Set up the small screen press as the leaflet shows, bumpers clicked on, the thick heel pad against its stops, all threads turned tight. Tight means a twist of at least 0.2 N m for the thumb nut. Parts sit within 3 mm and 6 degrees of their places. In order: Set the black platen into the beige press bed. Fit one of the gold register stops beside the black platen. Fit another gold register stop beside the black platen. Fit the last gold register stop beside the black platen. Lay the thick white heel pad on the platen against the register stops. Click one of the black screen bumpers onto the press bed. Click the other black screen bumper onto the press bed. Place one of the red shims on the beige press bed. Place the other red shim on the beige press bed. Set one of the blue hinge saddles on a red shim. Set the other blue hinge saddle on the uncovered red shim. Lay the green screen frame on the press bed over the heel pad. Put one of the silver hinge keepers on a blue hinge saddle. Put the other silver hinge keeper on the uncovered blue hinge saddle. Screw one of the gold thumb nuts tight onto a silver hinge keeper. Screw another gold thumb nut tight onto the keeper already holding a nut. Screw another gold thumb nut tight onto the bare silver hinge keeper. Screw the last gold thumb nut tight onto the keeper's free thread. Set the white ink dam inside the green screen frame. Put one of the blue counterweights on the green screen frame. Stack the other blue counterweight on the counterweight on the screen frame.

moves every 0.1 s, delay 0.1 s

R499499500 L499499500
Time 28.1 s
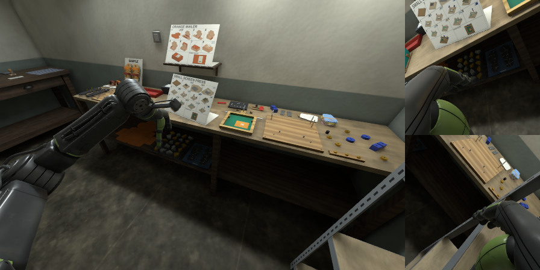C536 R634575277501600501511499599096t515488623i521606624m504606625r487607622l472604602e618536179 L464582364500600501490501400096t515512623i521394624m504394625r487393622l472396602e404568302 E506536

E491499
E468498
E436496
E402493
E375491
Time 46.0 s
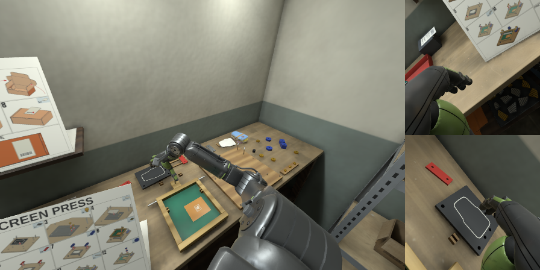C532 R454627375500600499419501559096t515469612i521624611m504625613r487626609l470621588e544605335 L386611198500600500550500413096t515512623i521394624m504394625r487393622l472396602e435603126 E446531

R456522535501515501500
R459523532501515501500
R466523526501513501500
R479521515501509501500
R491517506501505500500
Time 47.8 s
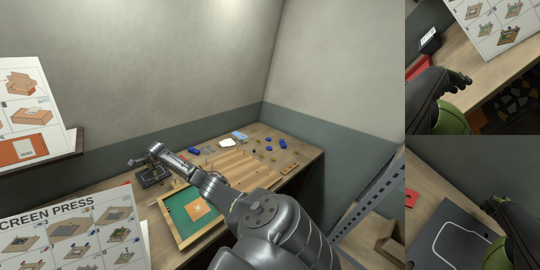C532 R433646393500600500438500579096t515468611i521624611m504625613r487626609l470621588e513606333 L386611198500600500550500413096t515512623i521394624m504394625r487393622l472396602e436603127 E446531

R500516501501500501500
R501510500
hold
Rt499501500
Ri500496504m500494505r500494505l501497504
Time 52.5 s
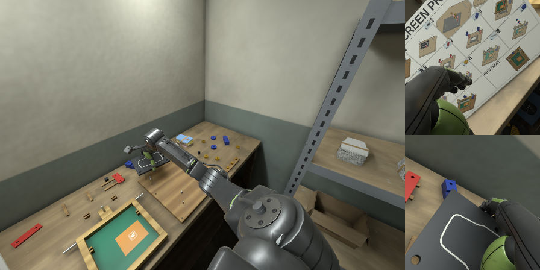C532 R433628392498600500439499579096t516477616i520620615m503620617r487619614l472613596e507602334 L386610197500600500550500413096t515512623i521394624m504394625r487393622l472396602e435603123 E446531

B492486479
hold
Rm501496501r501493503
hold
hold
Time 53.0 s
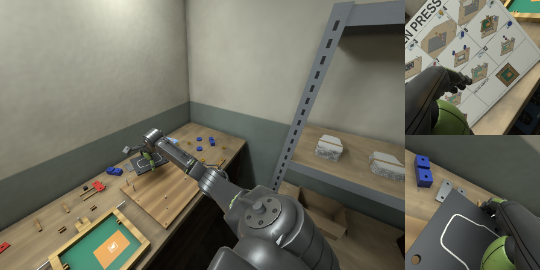C532 R432628392499600501438499579096t517477616i520620615m504619617r487619614l472613596e512602336 L386611197500600500550500413096t515512623i521394624m504394625r487393622l472396602e436603127 E446531

R505499503500500500500
hold
hold
hold
hold
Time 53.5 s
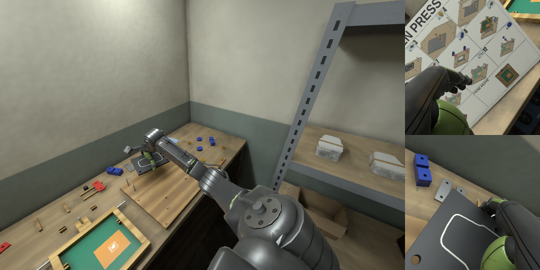C532 R433628393499600501438499579096t517477616i520620615m504619617r487619615l472613596e512602336 L386611197500600500550500413096t515512623i521394624m504394625r487393622l472396602e436603126 E446531

hold
R501491500
R503485499
R510483494500497500500i501494503
R519488487500494500500
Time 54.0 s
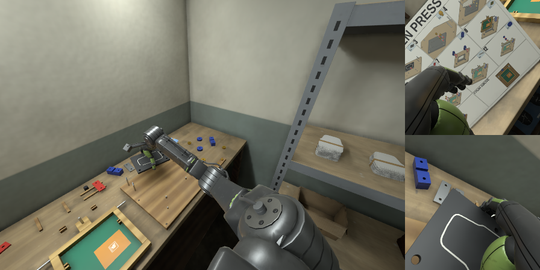C532 R434624392499600501438499578096t517477616i520620615m504619617r487619615l472613596e512601337 L386611198500600500550500413096t515512623i521394624m504394625r487393622l472396602e436603126 E446531

R529503481500492500500
R536519477500490500500
R538527475500488500500
R537528475500488500500
R531527479500490500500
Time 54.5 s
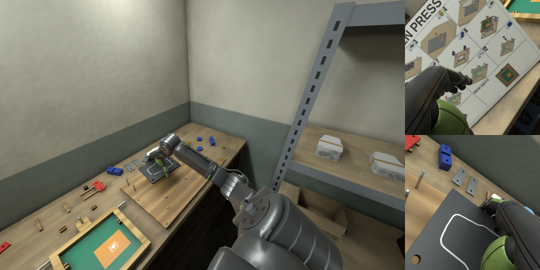C532 R450631382499600501425498566096t517477616i521620615m504619617r487619614l472613596e531607335 L386611198500600500550500413096t515512623i521394624m504394625r487393622l472396602e436603126 E446531

R524525484499492499500
R513520490499495499500
R505515496500498500500
R502509499500499500500
hold
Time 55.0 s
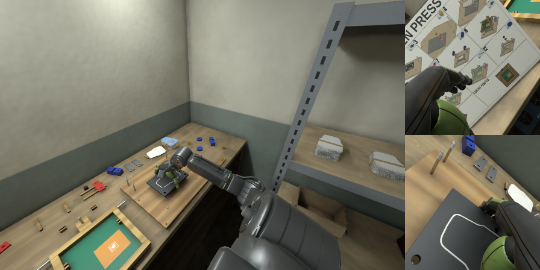C532 R458643376499600501419499558096t517477616i521620615m504619617r487619614l472613596e546610330 L386611198500600500550500413096t515512623i521394624m504394625r487393622l472396602e435603126 E446531

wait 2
R500499499
R501500499
R501501499499500500500
R501501499
R501502499
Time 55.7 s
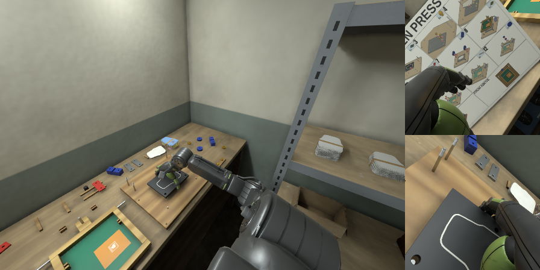C532 R458644376500600500418500558096t517477616i521620615m504619617r487619614l472613596e546610330 L386611198500600500550500413096t515512623i521394624m504394625r487393622l472396602e435603126 E446531

R501503499
R501503499
R501503499m500496501r501492503
R501504499
R500504500
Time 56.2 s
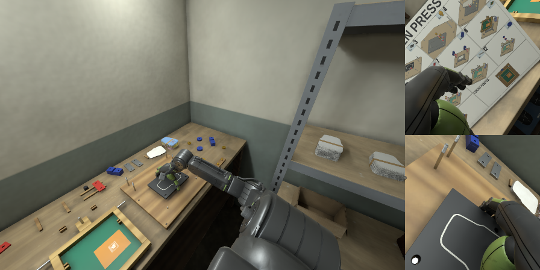C532 R459646375500600500418500558096t517477616i521620615m504619617r488619615l472613596e546611329 L386611198500600500550500413096t515512623i521394624m504394625r487393622l472396602e435603126 E446531

R500504500
R501498499
R501498499
hold
hold
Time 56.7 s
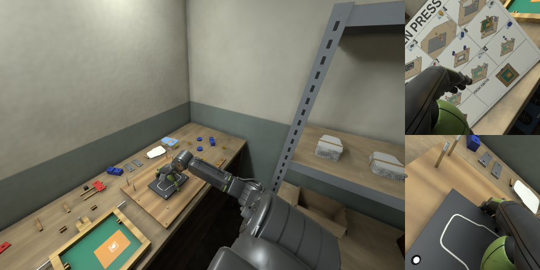C532 R459647375499600500418499558096t516476616i521620615m504619616r488619615l472613596e546611328 L386611198500600500550500413096t515512623i521394624m504394625r487393622l472396602e435603126 E446531

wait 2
Ri500495502r500492503
R501500500
R501501501
R501502501
R501503500
R501504500
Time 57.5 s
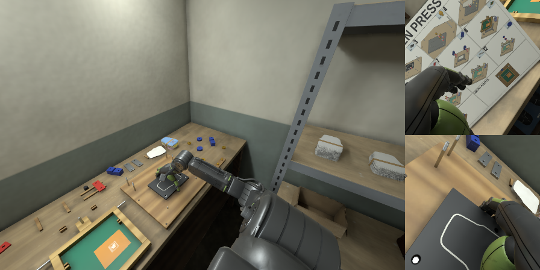C532 R458647376499600500418499558096t517476616i521620614m504619616r487618615l472613596e546611329 L386611198500600500550500413096t515512623i521394624m504394625r487393622l472396602e435603127 E446531

R500499500
hold
hold
hold
hold
hold
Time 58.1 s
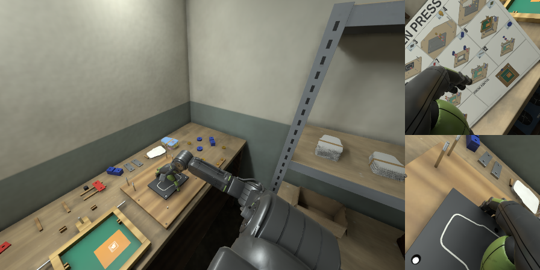C532 R458647376499600500418499558096t517476616i521620614m504619616r487618615l472613596e546611329 L386611198500600500550500413096t515512623i521394624m504394625r487393622l472396602e435603127 E446531

R501496500
R501493500
R501491500
R500491500
hold
R500497499
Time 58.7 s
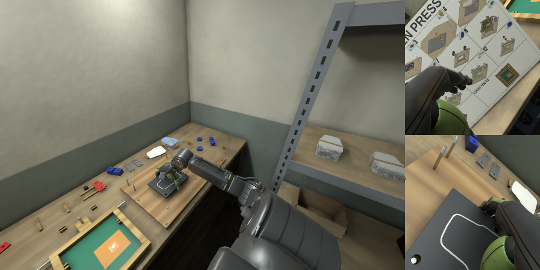C532 R459645376500600500418500558096t517476616i521620614m504619616r487618615l472613596e546611329 L386611198500600500550500413096t515512623i521394624m504394625r487393622l472396602e435603126 E446531

hold
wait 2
R501499499500499499500
R501500499
R500501499
R500502499
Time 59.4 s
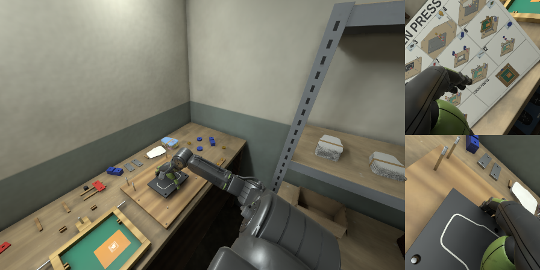C532 R459645375501600500418500557096t517476616i521620614m504619616r487618615l472613596e546610330 L386611198500600500550500413096t515512623i521394624m504394625r487393622l472396602e435603126 E446531

R501503500
R501504500501500500500
R500504500
R500503499
R501504499
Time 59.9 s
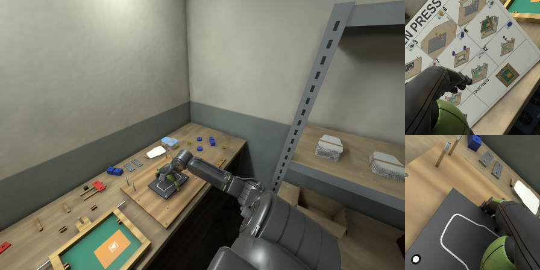C532 R459647375500600501418500557096t517476616i521620614m504619616r487618615l472613596e546611329 L386611198500600500550500413096t515512623i521394624m504394625r487393622l472396602e435603126 E446531

R500499500500500500500
R501498500
hold
hold
hold
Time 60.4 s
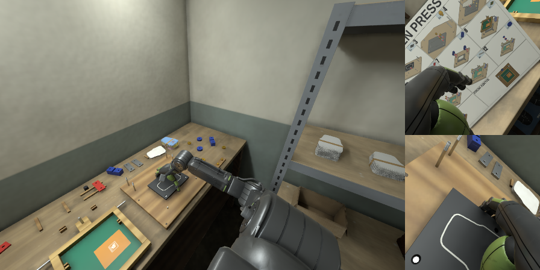C532 R459647376500600501418500557096t517476616i521620614m504619616r487618615l472613596e546611329 L386611198500600500550500413096t515512623i521394624m504394625r487393622l472396602e435603126 E446531

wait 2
R500499499
R500500499
R500502499
R501503499499500499500
R501503500
R500504500
R500499500500500500500
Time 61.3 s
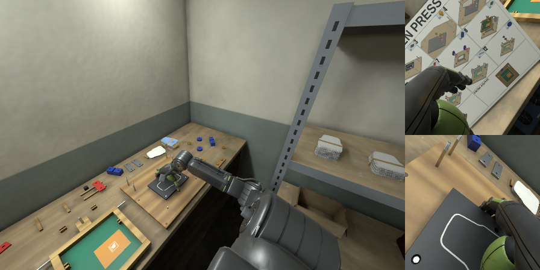C532 R458647376500600501418499557096t517476616i521620614m504619616r487618615l472613596e546611329 L386611198500600500550500413096t515512623i521394624m504394625r487393622l472396602e435603127 E446531

Rt498514506i501496502m500496502r501492504
hold
R501499500499500499500
Rm500497501r500490504
hold
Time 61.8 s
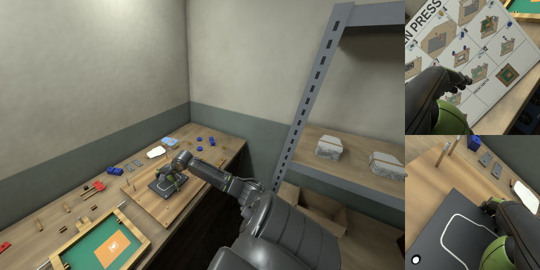C532 R459647376500600501418500557096t516476616i521620614m504619616r488618615l472613596e546611329 L386611198500600500550500413096t515512623i521394624m504394625r487393622l472396602e435603127 E446531

R500499499
R500496499
R501493499
R500491500m500496501r501490504
R500491500
hold
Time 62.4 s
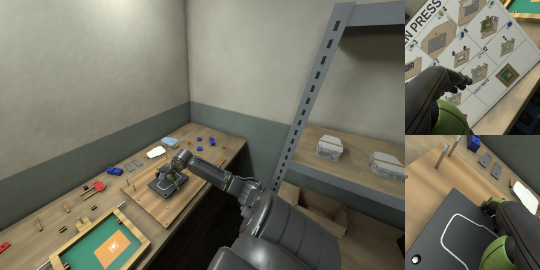C532 R459646375501600500418500557096t516476616i521620614m504619617r487618615l472613596e546611329 L386611198500600500550500413096t515512623i521394624m504394625r487393622l472396602e435603126 E446531

hold
hold
hold
R501499500501499499500
R501500500502499499500
R501501500
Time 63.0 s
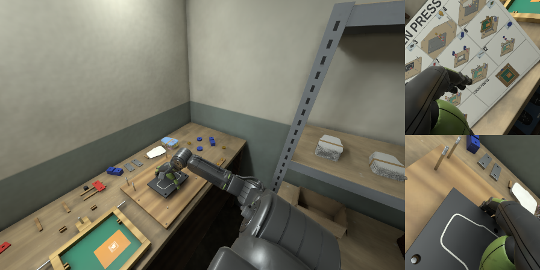C532 R459645375502600501417501556096t517476616i521620614m504619617r487618615l472613596e546610330 L386611198500600500550500413096t515512623i521394624m504394625r487393622l472396602e435603126 E446531

R500503499
R500504499
R500504499i500496502
R501504500
R501504500
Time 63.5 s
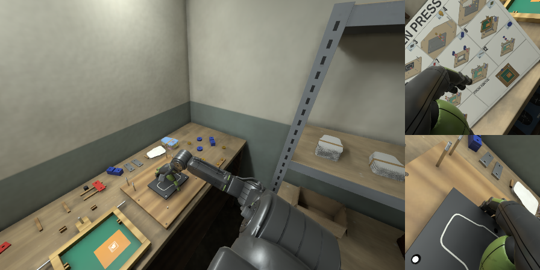C532 R459647376502600502417500556096t517476616i521620614m504619617r487618615l472613596e546611329 L386611198500600500550500413096t515512623i521394624m504394625r487393622l472396602e435603126 E446531

R501498499
hold
hold
R500499500i501496502
hold
hold
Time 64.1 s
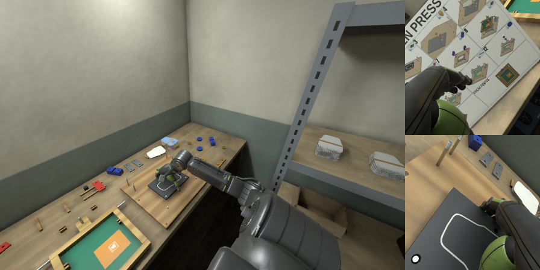C532 R459647376502600502417500556096t517476616i521620614m504619616r487618616l472613596e546611329 L386611198500600500550500413096t515512623i521394624m504394625r487393622l472396602e435603126 E446531

Rr501491504
hold
R501500499m500496502
R501502499r501491503
R501503500t497514505
R501504500
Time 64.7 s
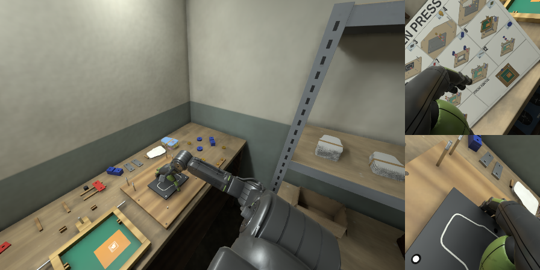C532 R459647376501600503417499556096t517476616i521620614m504619617r487618616l472613596e546611329 L386611198500600500550500413096t515512623i521394624m504394625r487393622l472396602e435603127 E446531

R500499500
hold
R500499500
hold
hold
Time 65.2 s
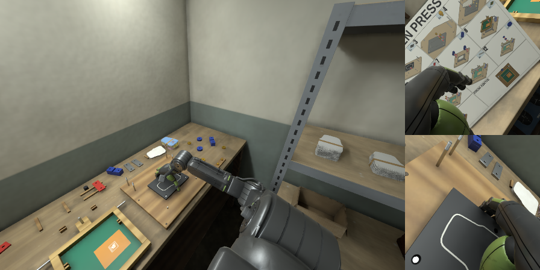C532 R458647376501600502417500556096t516476616i521620614m504619617r487618615l472613596e546611329 L386611198500600500550500413096t515512623i521394624m504394625r487393622l472396602e435603126 E446531

hold
R501496500
R501493500
R500491500t498514505
R500491499
hold
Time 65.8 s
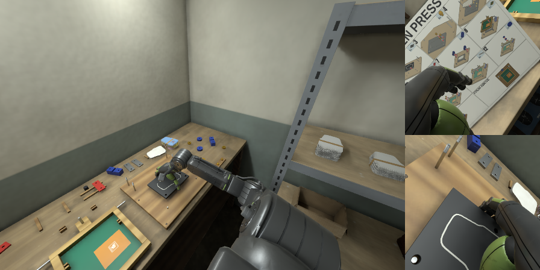C532 R459645375502600502417500556096t517476616i521620614m504619617r487618615l472613596e546610329 L386611198500600500550500413096t515512623i521394624m504394625r487393622l472396602e435603126 E446531

hold
R501498500
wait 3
R500499500
hold
R500501500501501500500
R500502500i500495503
R501504499t497515506
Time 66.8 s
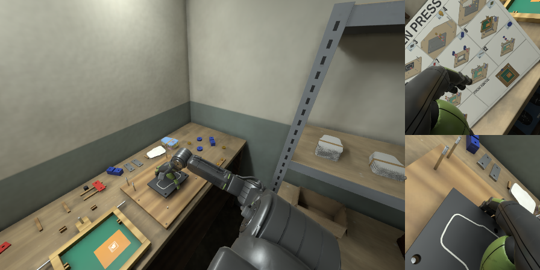C532 R459645376502600503418500557096t517476616i521620614m504619617r487618615l472613596e546610330 L386611198500600500550500413096t515512623i521394624m504394625r487393622l472396602e435603126 E446531

R501504499
R501504499
R500503500t499515506i501496502r500492503
R500504500
R501505500
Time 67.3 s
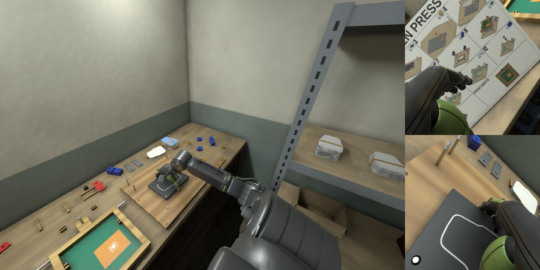C532 R458647376501600503418500557096t516476616i521620615m504619617r487618615l472613596e546611329 L386611198500600500550500413096t515512623i521394624m504394625r487393622l472396602e435603126 E446531

R501498500
hold
hold
hold
hold
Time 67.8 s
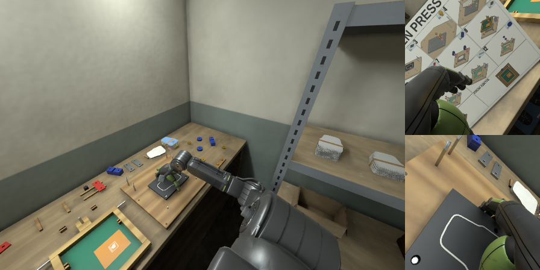C532 R458647376501600503418499557096t516476616i521620615m504619617r487618616l472613596e546611329 L386611198500600500550500413096t515512623i521394624m504394625r487393622l472396602e435603126 E446531

hold
R501499499t498513505i500497501m500497501
Rt498509503i500499500m501499500r500493503
Rt498506502r500494502
Rt498504501i501500500m501500500r501495502
Rt498502501r501496502
Rt498501501r501496501
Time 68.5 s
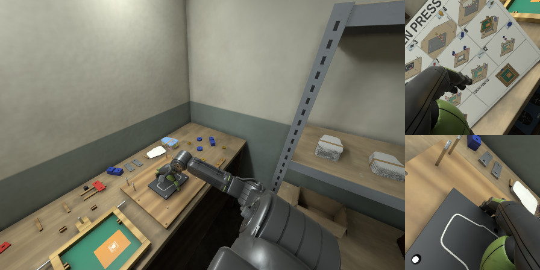C532 R459647376502600503418500557096t517476616i521621614m504620617r487618615l472613596e546611329 L386611198500600500550500413096t515512623i521394624m504394625r487393622l472396602e435603126 E446531

Rt498500500
Ri500499501r500497501
Rt499500500m499500500r500499501
Rt501500500i500501500m499500500
Rt501499499i500502498m500501499r500501499l500501499
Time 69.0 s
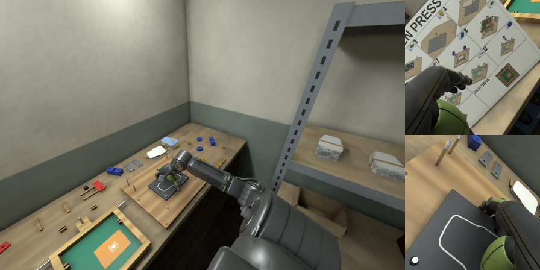C532 R459647376502600503418500557096t515475616i521621615m504620617r488618615l472613596e546611329 L386611198500600500550500413096t515512623i521394624m504394625r487393622l472396602e435603126 E446531

Rt500496498i500504496m501504497r500504497l500503497
Rt500494496i500506495m501506495r500505496l500505495
Rt500494496i500503498m500505496r500508494l499508492
Rt500496497r500505495l499506495
Rr500503497
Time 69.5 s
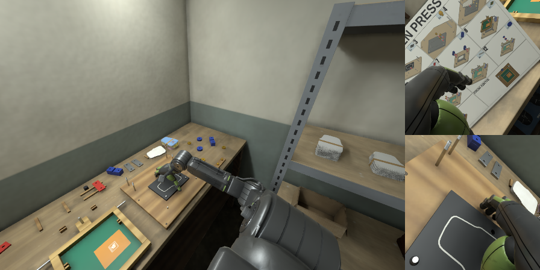C532 R459647376502600503418500557096t516469612i521626610m504625612r487624611l471619590e546611329 L386611198500600500550500413096t515512623i521394624m504394625r487393622l472396602e435603127 E446531

R500499500t499499499l500501499
R500495500
R500489500
R501482500
R501478499
